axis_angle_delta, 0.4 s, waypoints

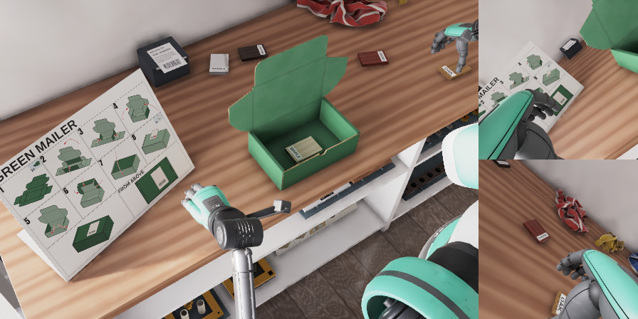R 450 -599 963, 0 0 -100, 97 -25 0, 80, tips 15 -1 124, 21 94 125, 4 94 125, -13 94 122, -27 92 108. L 484 248 1008, 23 -5 -97, -94 25 -24, 79, tips 15 0 124, 21 -94 125, 4 -94 125, -12 -95 122, -28 -96 107. Base. Camera 18 594 1924, 46 -42 -78, -68 -73 -1

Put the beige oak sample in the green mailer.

right position: 0.2 -10.5 -0.3; rotation: -0.11 -0.26 -0.96 1.0; gripper: 8.0; thumb: 0.0 0.0 0.0; index: 0.0 0.0 0.0; middle: 0.0 0.0 0.0; ring: 0.0 0.0 0.0; little: -0.1 0.3 -0.1
left position: 0.0 0.0 0.0; gripper: 8.0; thumb: 0.0 0.0 0.0; index: 0.0 0.0 0.0; middle: 0.0 0.0 0.0; ring: 0.0 0.0 0.0; little: 0.0 0.0 0.0
